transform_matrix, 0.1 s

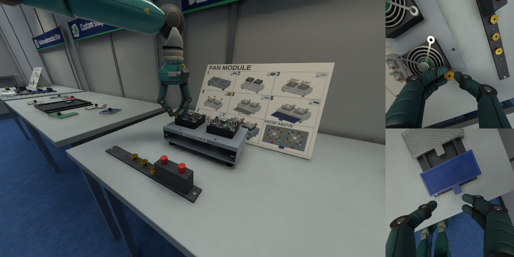R 367 -337 194, 25 -9 -96, -36 -93 -1, 47, tips 0 -33 145, 12 31 146, -12 31 146. L 506 314 119, 1 0 -100, -86 50 0, 10, tips 0 16 146, 12 -11 146, -12 -11 147. Base. Head 32 25. Camera 185 49 248, 77 48 -42, 53 -85 0
right matrix: 0.898 -0.362 0.249 0.367 -0.352 -0.932 -0.086 -0.337 0.263 -0.010 -0.965 0.194; gripper: 0.047; thumb: 0.000 -0.033 0.145; index: 0.012 0.031 0.146; middle: -0.012 0.031 0.146
left matrix: -0.502 -0.865 0.006 0.506 -0.865 0.502 0.003 0.314 -0.006 -0.004 -1.000 0.119; gripper: 0.010; thumb: 0.000 0.016 0.146; index: 0.012 -0.011 0.146; middle: -0.012 -0.011 0.147
base: 0.000 0.000 0.000
head: 0.555 0.436

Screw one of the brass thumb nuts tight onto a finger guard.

right gripper: 0.048; index: 0.012 0.032 0.146; middle: -0.012 0.032 0.146
left matrix: -0.409 -0.912 0.006 0.507 -0.912 0.409 0.004 0.313 -0.006 -0.004 -1.000 0.119; gripper: 0.011; thumb: 0.000 0.017 0.146; index: 0.012 -0.013 0.146; middle: -0.012 -0.012 0.147
head: 0.554 0.436
